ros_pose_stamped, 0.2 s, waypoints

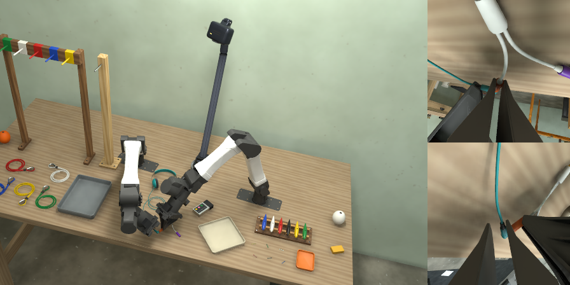R 422 -63 29, -24 55 -80, -82 33 47, 16. L 393 -21 28, 56 -33 -76, 40 91 -10, 8. Camera 1550 431 1502, -75 -19 -63, -31 94 9
right_pose: {position: {x: 0.4217, y: -0.0632, z: 0.0286}, orientation: {x: -0.487, y: 0.815, z: 0.311, w: 0.039}}
right_gripper: {position: 0.0164}
left_pose: {position: {x: 0.3934, y: -0.0211, z: 0.0278}, orientation: {x: 0.177, y: 0.921, z: -0.117, w: 0.327}}
left_gripper: {position: 0.0077}

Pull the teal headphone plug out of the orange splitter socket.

right_pose: {position: {x: 0.4173, y: -0.0539, z: 0.0184}, orientation: {x: -0.488, y: 0.815, z: 0.311, w: 0.039}}
left_pose: {position: {x: 0.3932, y: -0.0209, z: 0.0266}, orientation: {x: 0.176, y: 0.922, z: -0.117, w: 0.324}}
left_gripper: {position: 0.0000}
